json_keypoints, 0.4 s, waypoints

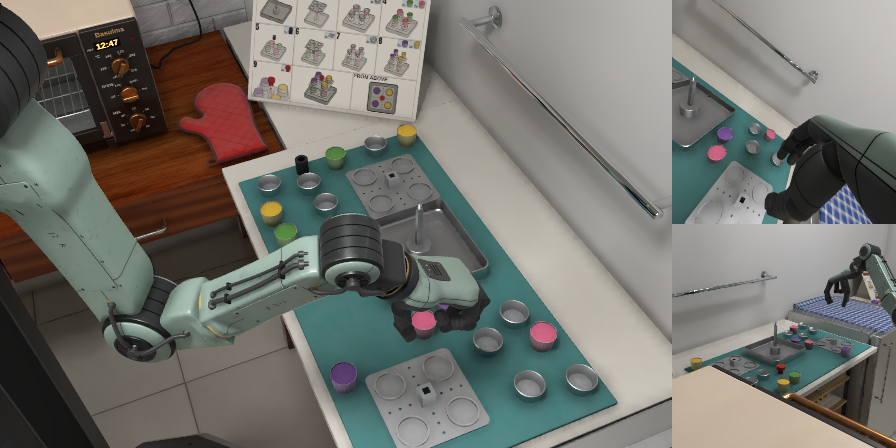R 555 -62 1018, 1 0 -100, 97 22 0, 54, tips 20 18 149, 31 90 150, 8 93 150, -13 48 80. Camera 385 -657 1866, 5 69 -72, 99 -13 -6
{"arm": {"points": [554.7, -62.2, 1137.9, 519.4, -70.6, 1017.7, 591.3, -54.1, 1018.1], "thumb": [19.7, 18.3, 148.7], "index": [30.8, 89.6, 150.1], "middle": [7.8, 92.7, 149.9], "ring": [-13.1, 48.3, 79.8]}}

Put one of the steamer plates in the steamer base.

{"arm": {"points": [549.1, -64.3, 1127.9, 520.5, -70.9, 1007.9, 577.3, -57.1, 1007.9], "thumb": [19.7, 27.3, 148.8], "index": [30.7, 83.8, 150.1], "middle": [7.8, 83.5, 149.9], "ring": [-13.1, 48.2, 80.3]}}
